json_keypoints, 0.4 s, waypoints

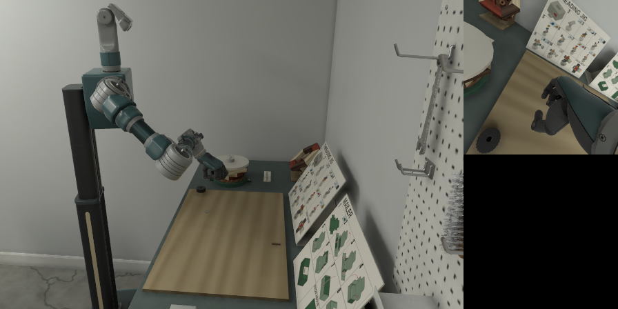R 450 -30 965, 4 8 -100, 93 -36 1, 16, tips 17 24 106, 17 68 107, 6 43 74, -10 40 66, -22 39 59. Base. Camera 335 -1541 1648, 12 93 -35, 99 -12 0
{"arm": {"points": [445.2, -39.4, 1084.5, 433.2, -23.2, 964.9, 467.0, -36.1, 965.2], "thumb": [16.7, 24.4, 106.2], "index": [17.2, 68.2, 107.4], "middle": [5.8, 43.1, 73.9], "ring": [-9.7, 40.3, 65.9], "little": [-21.6, 39.3, 59.3]}, "base": [0.0, 0.0, 0.000]}

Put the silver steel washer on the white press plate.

{"arm": {"points": [407.5, -127.8, 1042.4, 394.5, -115.3, 922.4, 423.5, -137.5, 922.5], "thumb": [16.8, 24.5, 107.0], "index": [17.2, 69.5, 107.2], "middle": [6.3, 43.2, 74.3], "ring": [-9.7, 40.4, 65.9], "little": [-21.5, 39.1, 59.0]}, "base": [0.0, 0.1, 0.000]}
